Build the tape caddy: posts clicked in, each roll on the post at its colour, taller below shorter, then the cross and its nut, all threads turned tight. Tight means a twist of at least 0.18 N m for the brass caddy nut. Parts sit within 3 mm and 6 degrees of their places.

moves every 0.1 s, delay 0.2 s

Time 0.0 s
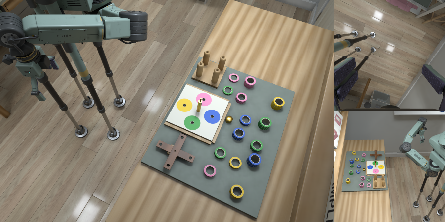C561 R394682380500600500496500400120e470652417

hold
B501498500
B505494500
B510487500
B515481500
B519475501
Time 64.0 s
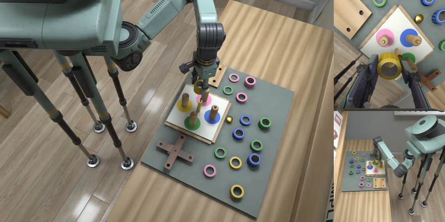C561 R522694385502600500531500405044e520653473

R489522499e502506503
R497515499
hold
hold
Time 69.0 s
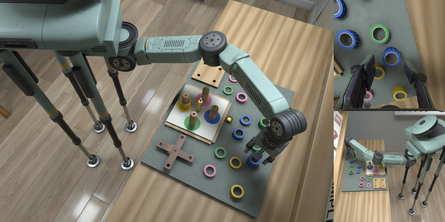C561 R580717325499600500568501427059e540669405

hold
hold
R501510501
R501520501
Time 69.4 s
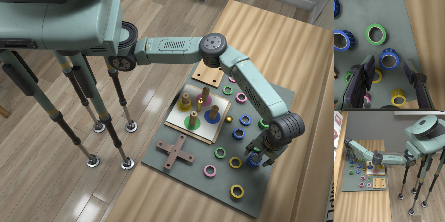C561 R580718325500600500568500427059e540669405

R501521501
R500515500
R500507499
hold
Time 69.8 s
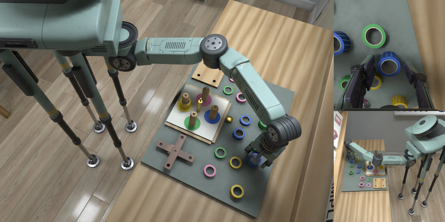C561 R581725325500600500568500427059e541672406

hold
hold
R499500500500499500481
hold
R500500500500500500500
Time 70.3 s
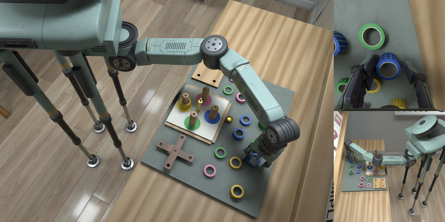C561 R580727325500600500568500427057e541673406

hold
hold
hold
R500493501
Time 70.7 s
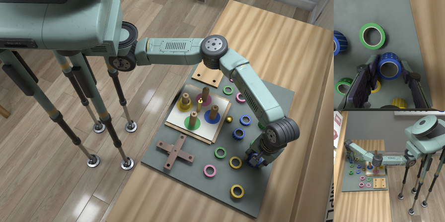C561 R580727325500600500568500427044e541673406

R499482502
R494473508500502500500
R486470517500505500500
R479472528500508500500
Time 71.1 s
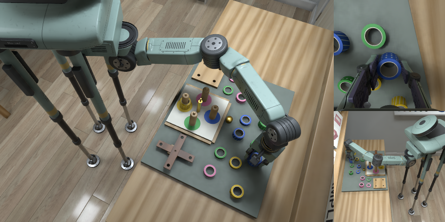C561 R579720326500600500568500426043e541670408

R474473535500509500500
R471475538500510501500
R470475539501511501500
R470476539501511501500
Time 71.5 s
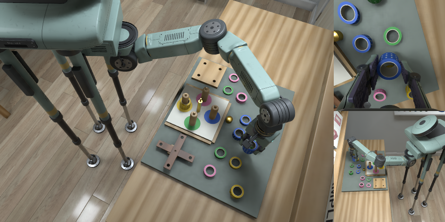C561 R571710338501600499559499420043e540662425

R470476540501511501500
R470476540500511501500
R470478540500511501500
R471485537501510501500
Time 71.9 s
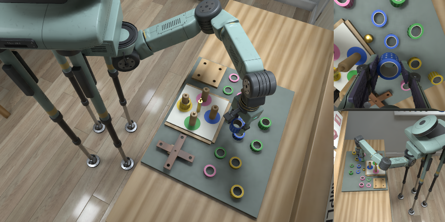C561 R558700354501600500546499411043e535657443

R473495534501509501500
R481507526501507501500
R489517515
R496518505
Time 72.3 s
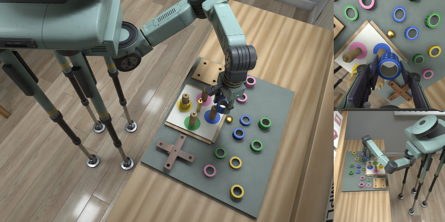C561 R546696370501600500532499405043e531657457

R499510500500500501500
hold
hold
hold
